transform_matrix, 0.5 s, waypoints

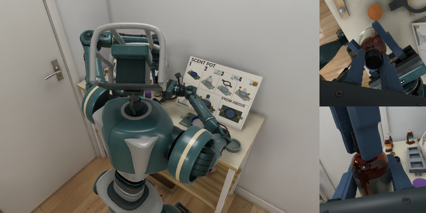R 412 247 184, -28 96 0, 96 28 0, 44. L 416 225 230, -1 -2 -100, 81 -58 0, 24. Base. Camera -338 -396 855, 60 48 -64, 62 -79 -2
right matrix: -0.001 0.959 -0.282 0.412 -0.001 0.282 0.959 0.247 1.000 0.002 0.001 0.184; gripper: 0.044
left matrix: 0.582 0.813 -0.008 0.416 0.813 -0.582 -0.017 0.225 -0.018 0.003 -1.000 0.230; gripper: 0.024
base: 0.000 0.000 0.000

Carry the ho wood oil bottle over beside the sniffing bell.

right matrix: -0.003 0.960 -0.282 0.412 -0.004 0.282 0.960 0.248 1.000 0.004 0.003 0.185; gripper: 0.036
left matrix: -0.492 0.871 -0.009 0.421 0.871 0.491 -0.024 0.225 -0.016 -0.020 -1.000 0.231; gripper: 0.015
